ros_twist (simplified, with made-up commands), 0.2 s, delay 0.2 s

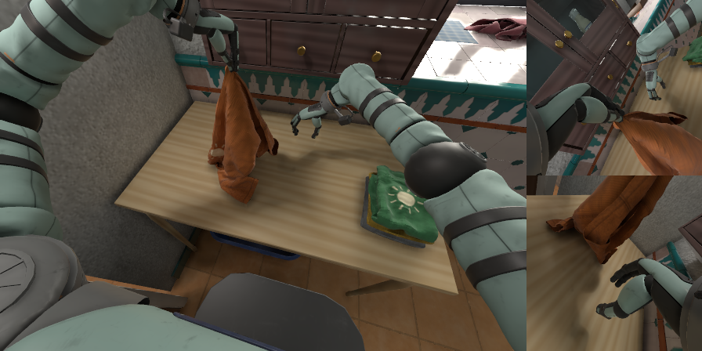R 621 25 932, -1 0 -100, 9 100 0, 44, tips 13 11 104, 17 68 105, 3 68 105. L 525 204 1172, 15 -8 -99, -85 49 -17, 0, tips 11 -39 105, 19 -44 106, 3 -41 107. Base. Head 15 48. Camera 129 23 1369, 55 17 -82, 26 -97 -3

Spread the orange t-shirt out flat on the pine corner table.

right_twist: {linear: {x: 0.000, y: -0.002, z: 0.000}, angular: {x: 0.00, y: 0.00, z: 0.00}}
right_gripper: {position: 0.045}
right_thumb: {thumb_x: 0.000, thumb_y: 0.000, thumb_z: 0.000}
right_index: {index_x: 0.000, index_y: 0.000, index_z: 0.000}
right_middle: {middle_x: 0.000, middle_y: 0.000, middle_z: 0.000}
left_twist: {linear: {x: 0.000, y: -0.002, z: 0.000}, angular: {x: 0.00, y: 0.00, z: 0.00}}
left_gripper: {position: 0.000}
left_thumb: {thumb_x: 0.000, thumb_y: 0.000, thumb_z: 0.000}
left_index: {index_x: 0.000, index_y: 0.000, index_z: 0.000}
left_middle: {middle_x: 0.000, middle_y: 0.000, middle_z: 0.000}
cmd_vel: {linear: {x: 0.000, y: 0.000}, angular: {z: 0.00}}
head: {pan: 0.00, tilt: 0.00}
